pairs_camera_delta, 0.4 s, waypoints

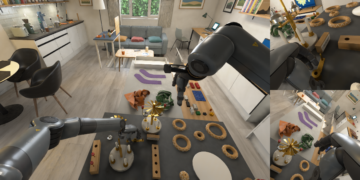R 175 9 488, 0 79 62, 17 -61 78, 96, tips 17 -13 122, 29 106 123, 6 107 125, -18 107 121. L -1 336 821, 24 89 39, -77 42 -48, 39, tips 17 -19 124, 26 -75 124, 6 -74 124, -13 -40 67. Base. Camera 792, 0 -79 -62

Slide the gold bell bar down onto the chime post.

R: position x=+0 y=+0 z=+0 | L: position x=+0 y=+0 z=+0 rotation rx=-0.2 ry=+0.2 rz=-0.3 grip=-10 thumb thumb_x=+0 thumb_y=-6 thumb_z=+0 index index_x=+0 index_y=+4 index_z=+0 middle middle_x=+0 middle_y=+5 middle_z=+0 ring ring_x=+0 ring_y=+0 ring_z=+0 | base forward=+0 left=+0 turn_left=+0.0
